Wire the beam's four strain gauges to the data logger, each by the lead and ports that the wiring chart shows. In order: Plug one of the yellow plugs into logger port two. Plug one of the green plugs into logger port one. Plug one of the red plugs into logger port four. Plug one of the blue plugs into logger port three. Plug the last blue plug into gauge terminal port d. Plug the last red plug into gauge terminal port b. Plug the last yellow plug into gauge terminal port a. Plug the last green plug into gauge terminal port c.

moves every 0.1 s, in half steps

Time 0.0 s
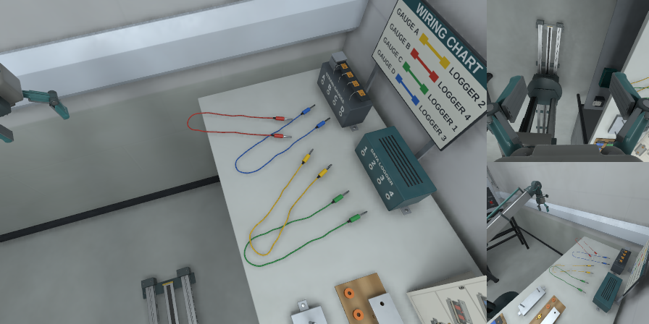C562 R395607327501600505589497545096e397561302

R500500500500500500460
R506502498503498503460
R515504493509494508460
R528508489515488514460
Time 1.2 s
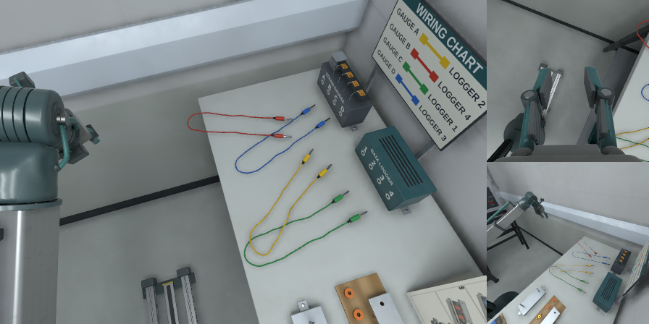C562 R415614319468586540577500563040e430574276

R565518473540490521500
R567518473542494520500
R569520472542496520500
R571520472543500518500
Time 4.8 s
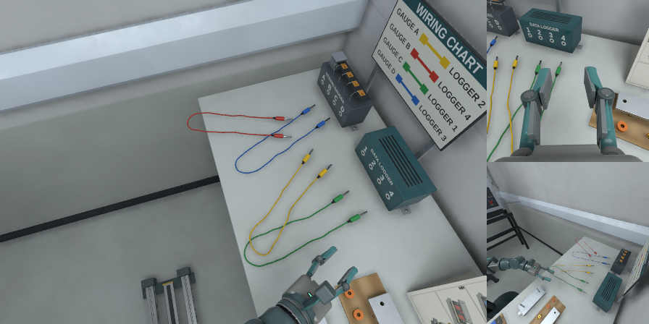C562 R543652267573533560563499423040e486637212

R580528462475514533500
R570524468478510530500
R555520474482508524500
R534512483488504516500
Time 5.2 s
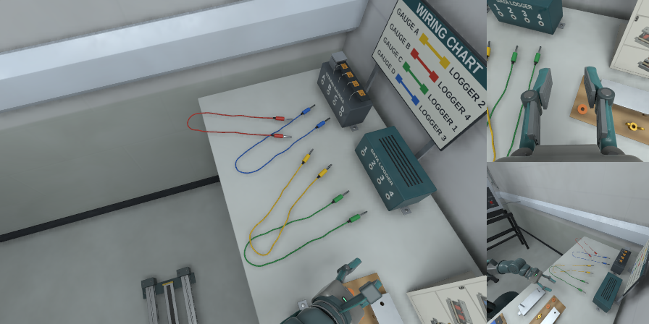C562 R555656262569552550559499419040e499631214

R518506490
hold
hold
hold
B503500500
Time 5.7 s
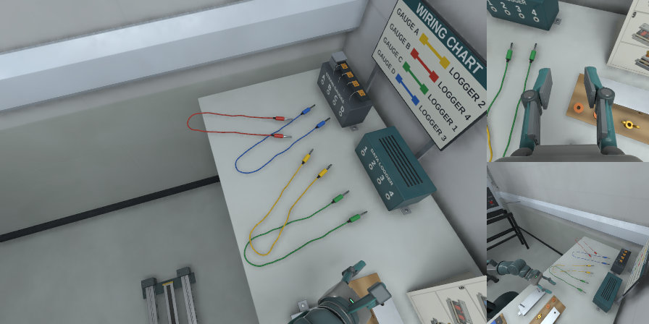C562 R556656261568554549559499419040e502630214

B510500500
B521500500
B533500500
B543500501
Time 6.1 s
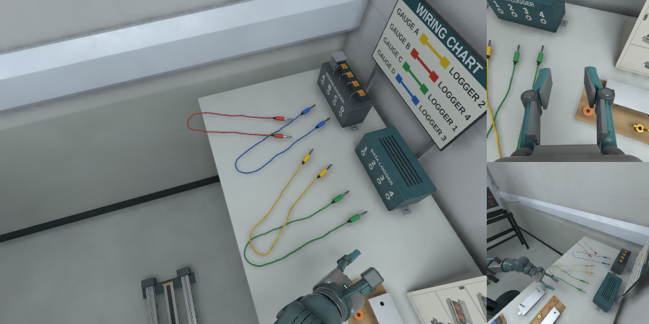C562 R554656269568554549559499419040e500630222

B551500501
B558500500
B562499500
B565499501
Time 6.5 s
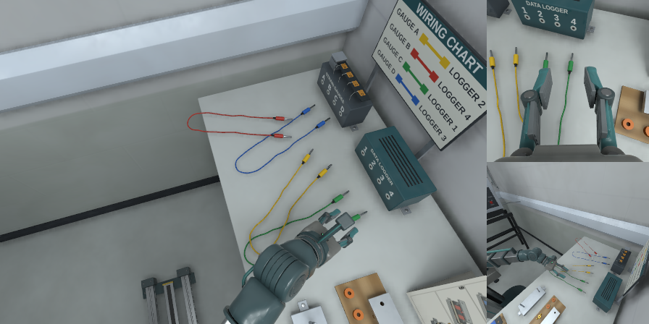C562 R547656293568554549559499419040e493630246

B565500501
B564500500
B560500500
B555500501
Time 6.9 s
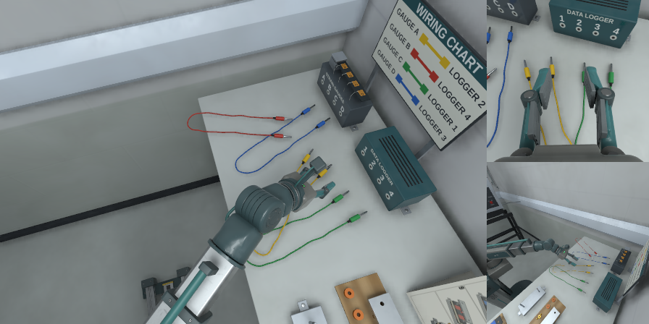C562 R539656320568554549559499419040e485630273

B547499501
B539499500
B529500500
B518500500
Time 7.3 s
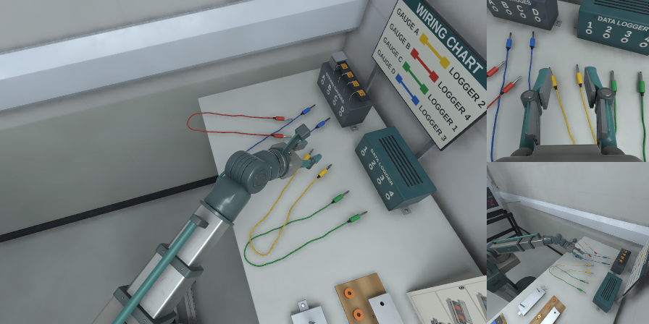C562 R534656338568554549559499419040e480630290

hold
hold
hold
hold
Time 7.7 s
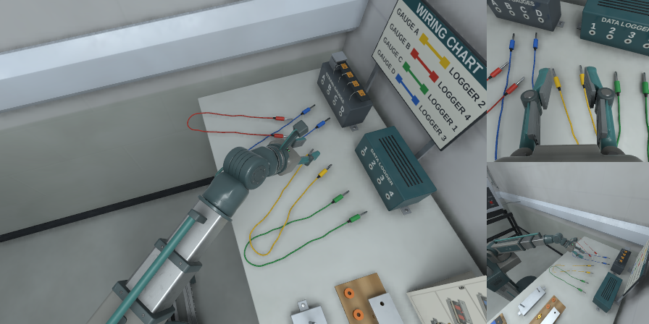C562 R534656339568554549559499419040e480630292

hold
hold
hold
R511516501
R523532499
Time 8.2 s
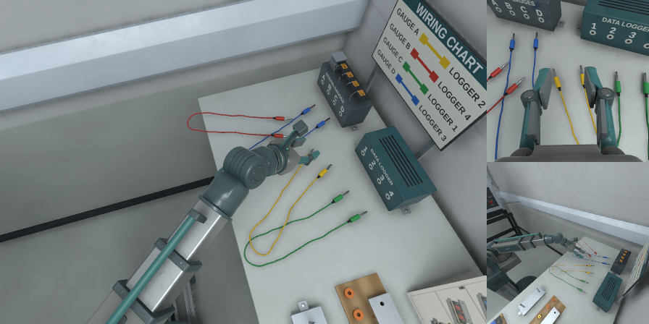C562 R534656339568554549559499419040e480630292

R540556500502502499500
R550574499
R558590499504502499500
R561596500504502499500
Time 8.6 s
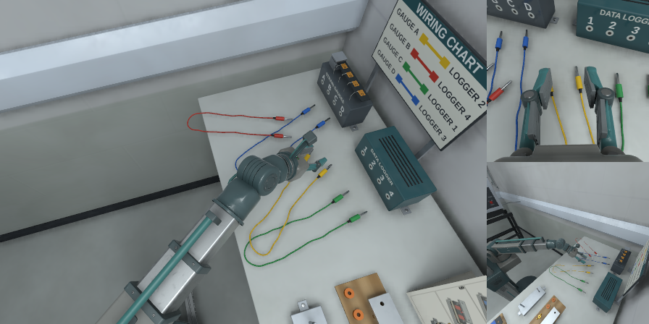C562 R542668339569553549558500419040e486640292

R552596501502502499500
R542592500498502501500
R525576499497502503500
R512556498
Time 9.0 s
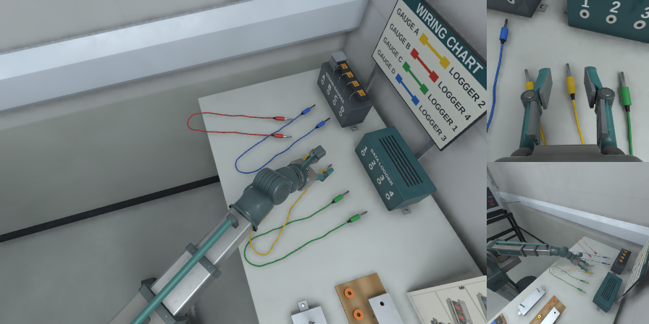C562 R549684339569553549557500418040e493653293

R504532499
hold
R502504499498500501500
hold
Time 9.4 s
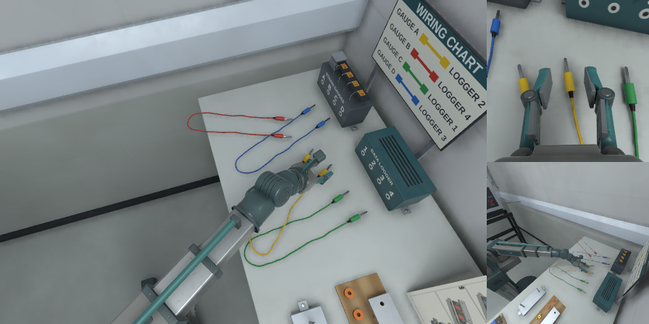C562 R550688339569554548557500418040e494656294

R500500500
hold
R502506501500500500492
R508518506500502500500
R511530507
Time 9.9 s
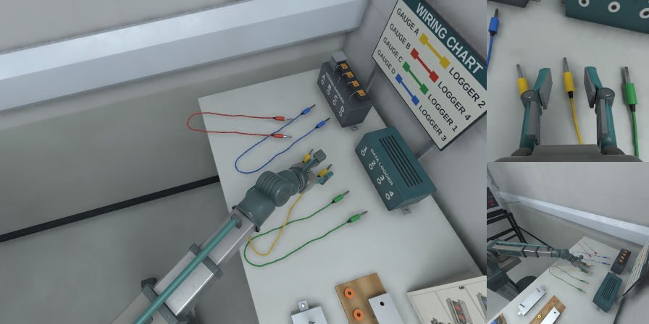C562 R551689339569555548557500418040e494657294

R508540506
R505538503
R502528501
R500518500
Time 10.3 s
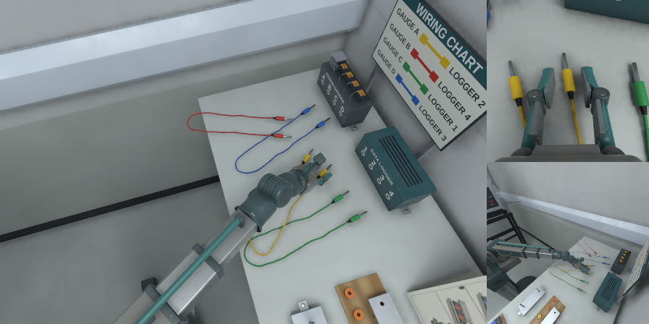C562 R552695340569555547556500417032e495662295

hold
hold
R500500500
R500500500501500502468
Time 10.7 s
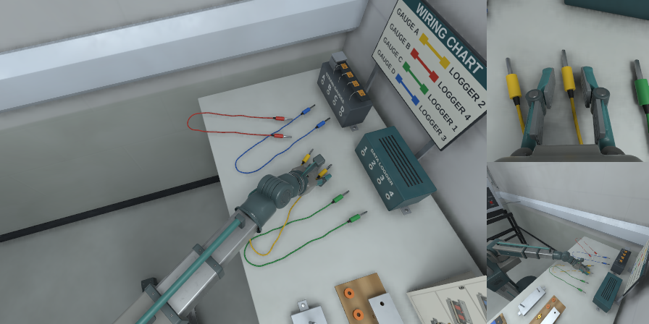C562 R552696340569555547556500417032e495663295

hold
hold
hold
hold
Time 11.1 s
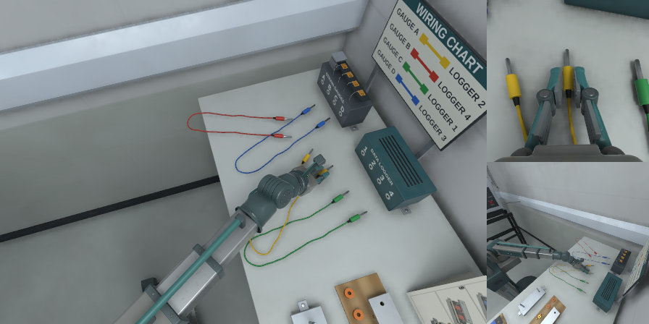C562 R552696340569555547556500417013e496663295

hold
hold
hold
R502482499
R504464499500502500500
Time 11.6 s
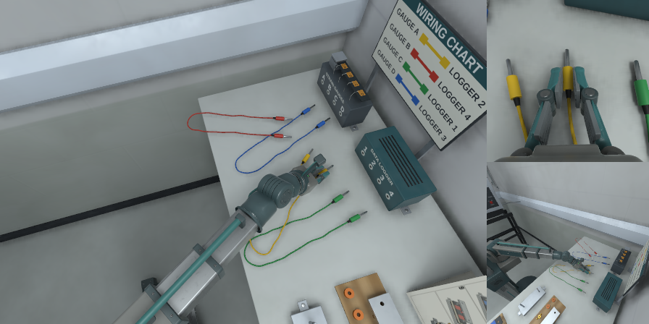C562 R552694340569555547556500417012e496662295

R519452494500510500500
R537452491498520501500
R554466485498530501500
R562480483500536500500
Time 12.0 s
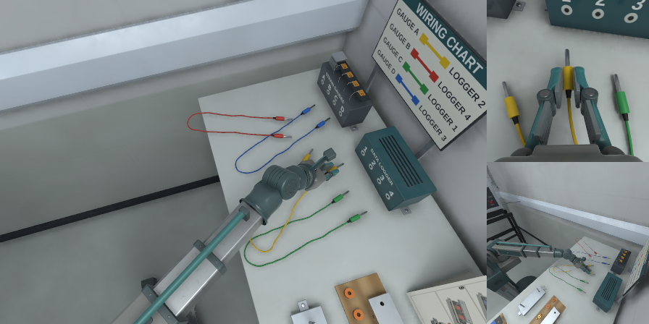C562 R558688339574556538546500411012e498656298

R564492484499536498500
R559498488499532498500
R553502494499524498500
R542504500499516498500
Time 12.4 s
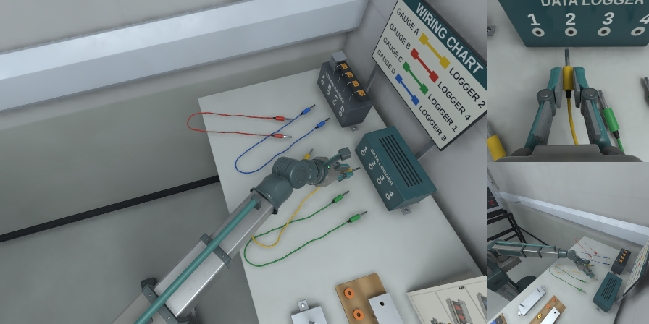C562 R568687337580555525530500405012e505655304

R527504500
hold
hold
hold
R510500505501502502500
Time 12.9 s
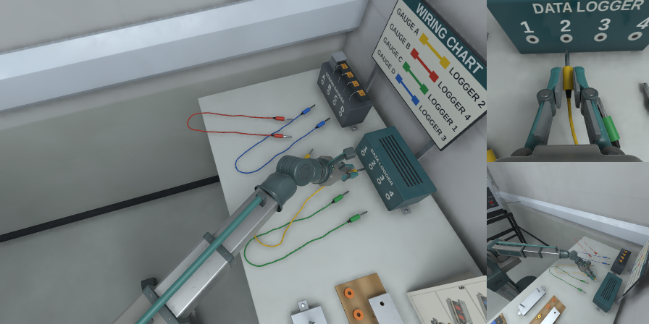C562 R570688337580555523528499404012e508656306

R522498510
R531498511
R535498512
R536500510
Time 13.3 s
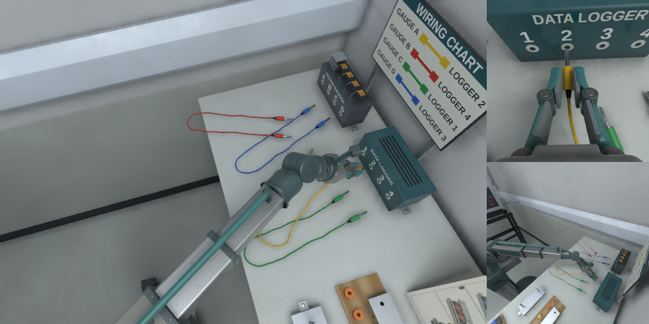C562 R575687339580556522527500404012e512655308

R536500510
R532500509
R525500507
R525500507
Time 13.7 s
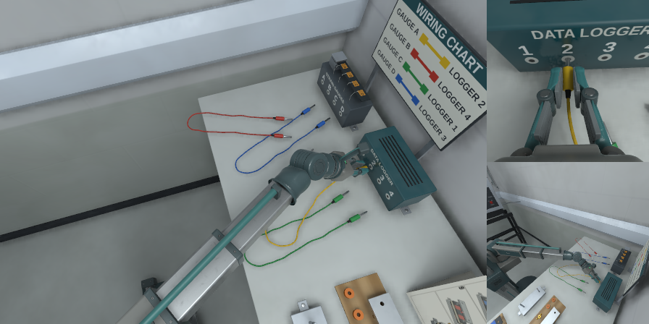C562 R579687340580556522527500404012e516655310

R525500507
R528500508
R533500511
R533500511
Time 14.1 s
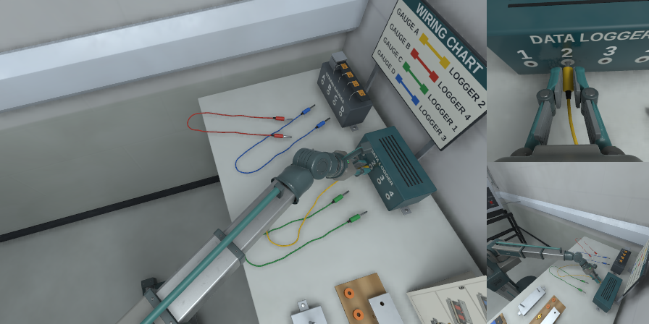C562 R580687340579557522527500404013e518655310

R535500512501500496500
R533502511
hold
hold
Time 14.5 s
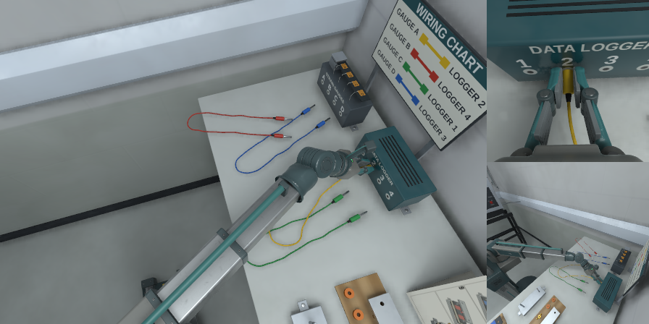C562 R583687341579557521526499404013e520655311

hold
hold
hold
R502500501
R496500499
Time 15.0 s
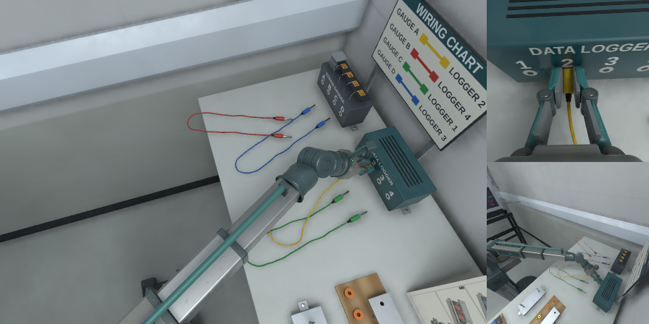C562 R583687341580557521526500404013e521655311

R494500500
hold
hold
R495500497500500500527
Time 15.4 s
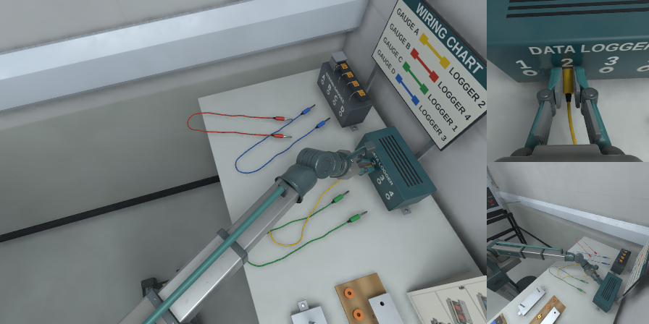C562 R583687341580556522527500404013e520656311

hold
hold
hold
hold
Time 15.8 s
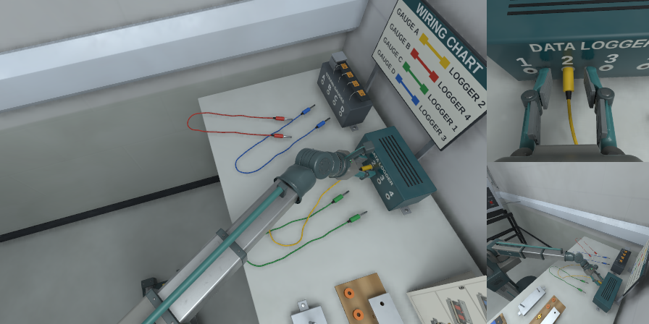C562 R583687341580556522527500404040e519656311

hold
R493492498
R481480493
R463470480501496502500
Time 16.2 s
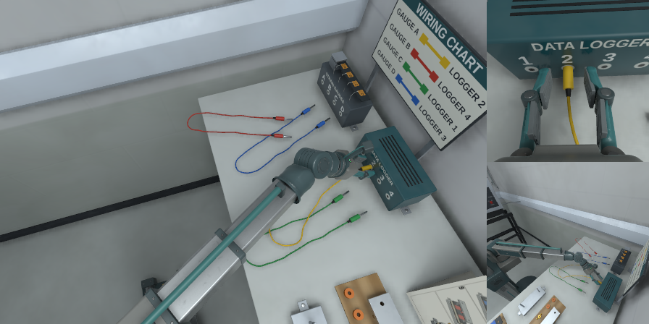C562 R581686340580556522527500404040e518654310

R442470461501490502500
R427480441501482502500
R421494426500476500500
R423506419500474500500
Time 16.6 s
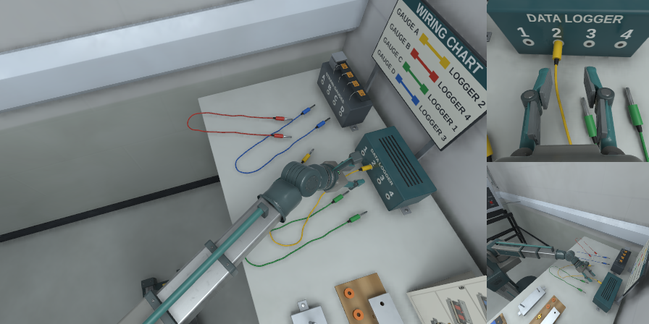C562 R569683330577556530537500407040e509651298

R427514420502474499500
R439514431502480499500
R453512448501484498500
R469508468
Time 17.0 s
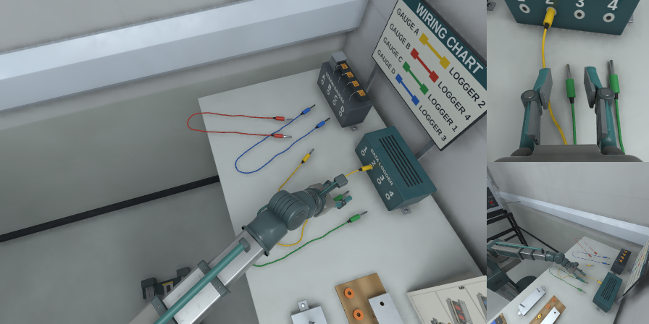C562 R560685320573556539547500412040e499653281

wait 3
R500500500
hold
R500502500500500500490
R506516505
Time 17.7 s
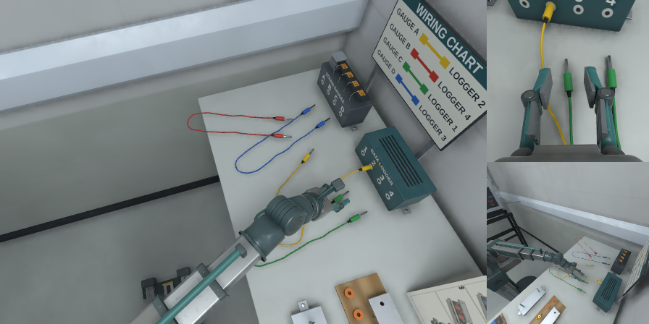C562 R558685317573555540548500412040e498654278

R513534509
R515546508500502500500
R511550507
R505542503
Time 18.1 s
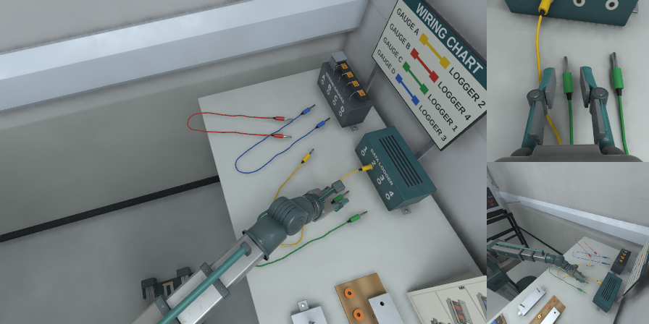C562 R560691319573555540548500412030e499659279

R501530502
hold
hold
R500502500
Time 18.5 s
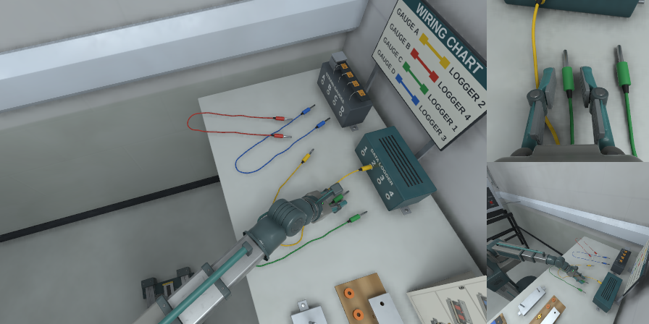C562 R560696319573555540548500412030e499663280

R500502500500500500470
hold
R500500500
hold
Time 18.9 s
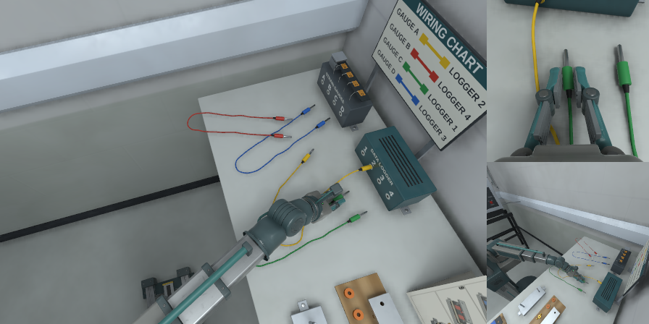C562 R560696319573555540548500412015e499663280

hold
hold
hold
hold
R500480500
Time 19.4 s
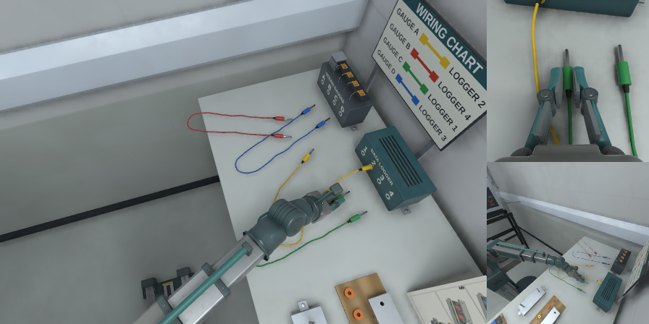C562 R560696319573555540548500412012e499663280

R500460500
R502434506
R504422520501504502500
R510438551499510502500
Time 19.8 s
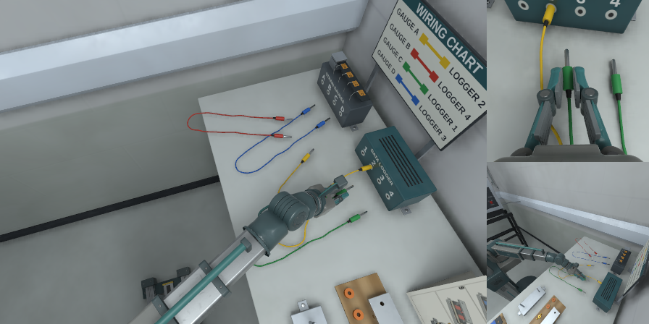C562 R560685321573556539547501412012e500655281

R514464586499518502500
R519488609500524500500
R522500619502526499500
R523510610501524498500
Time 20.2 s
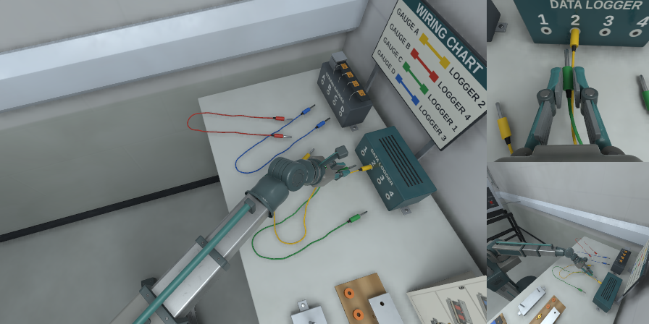C562 R563682339578556529534501406012e502651301

R524518593501522498500
R526524563499516498500
R526526536
R517520516
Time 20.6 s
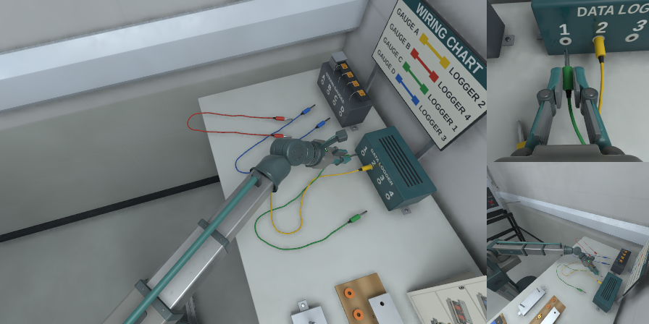C562 R568686349580555522526500403012e505654317

hold
hold
hold
R511502503500502500500
R523502506
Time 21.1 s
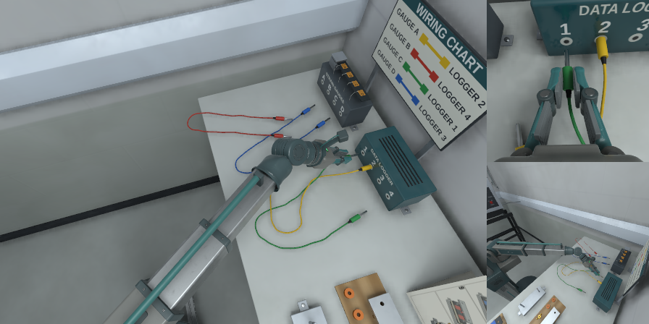C562 R568687350580555522526500403012e507655318

R532500509
R534500508
R534500508
R531500507
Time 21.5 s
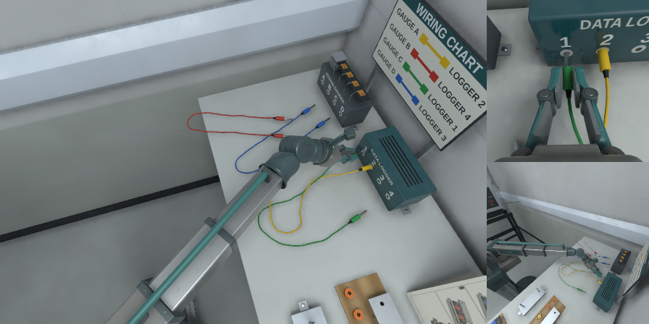C562 R574687351581555521525500403012e512656320

R527500506
R525500507
R523500506
R523500506
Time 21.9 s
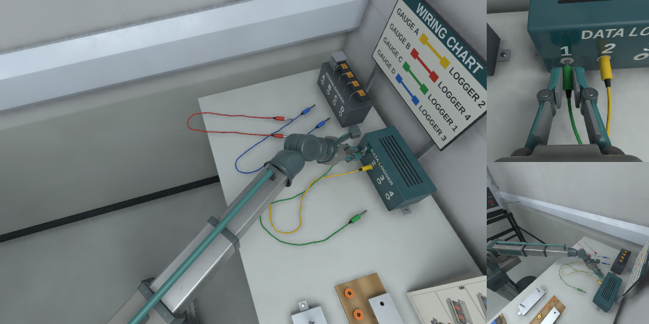C562 R576687352580556521525500403012e514655321

R528500508
R532502509
R535502510
R535502510
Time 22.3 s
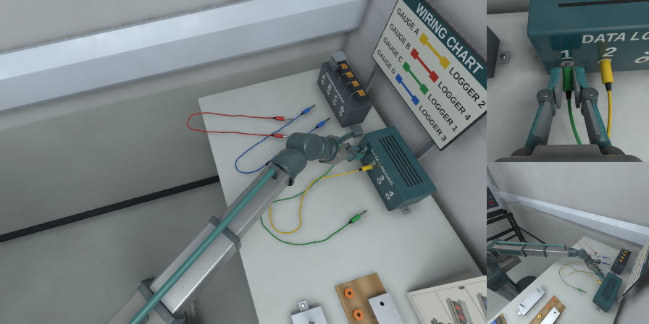C562 R578687352580557521525500403013e516655322

R530502508
hold
R520502504501500496500
hold
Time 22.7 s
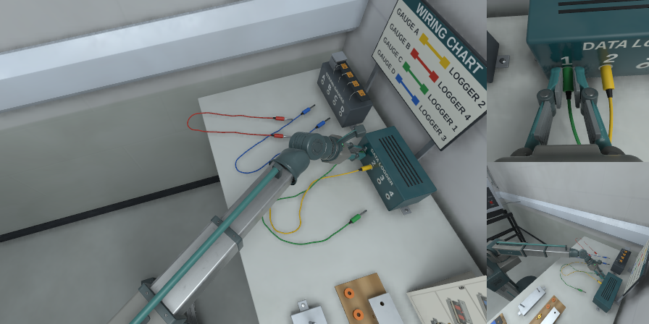C562 R579687353580557521525500403012e517655322

hold
R506502500
R498502499
R495502497
R495500497
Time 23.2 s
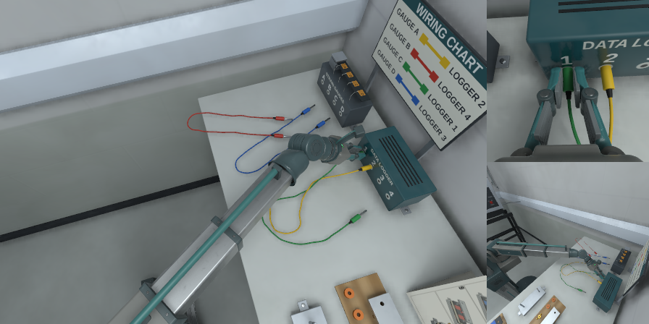C562 R579688353581555521526500403012e517656322

hold
hold
R500500500500500500500
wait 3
R498500501500500500527
hold
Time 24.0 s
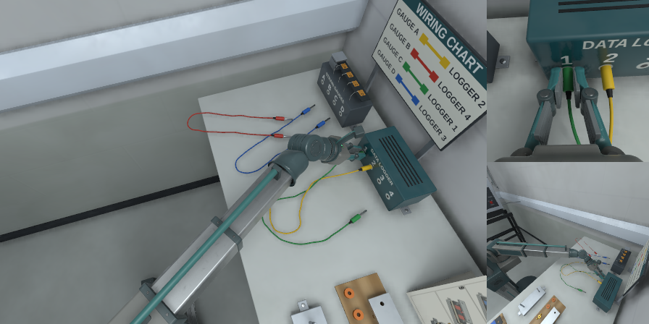C562 R579688353581555522526500403013e517656322

hold
hold
hold
hold
